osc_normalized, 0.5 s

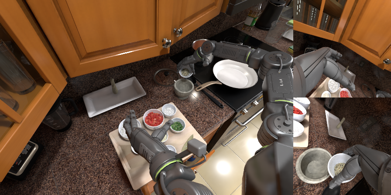R 413 -632 1067, 0 2 -100, 99 12 0, 80, tips 12 -10 103, 18 85 105, 3 80 106, -11 79 102, -23 74 92. L 421 -77 1397, 16 -90 -40, -99 -14 -8, 81, tips 13 10 103, 18 -89 104, 3 -89 105, -11 -90 102, -24 -88 86. Camera 340 115 1752, 26 -56 -79, -93 -37 -4

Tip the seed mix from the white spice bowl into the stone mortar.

[0.003, 0.033, -0.066, -0.526, -0.025, 0.152, -0.61, 0.000, 0.000, 0.000, 0.000, 0.000, 0.000, 0.000, 0.000, 0.000, 0.000, 0.000, 0.000, 0.000, 0.000, 0.000, 0.000, 0.000, 0.000, 0.000, 0.000, 0.000, -1.00, 0.000, 0.000, 0.000, 0.000, 0.000, 0.000, 0.000, 0.000, 0.000, 0.000, 0.000, 0.000, 0.000, 0.000, 0.000]
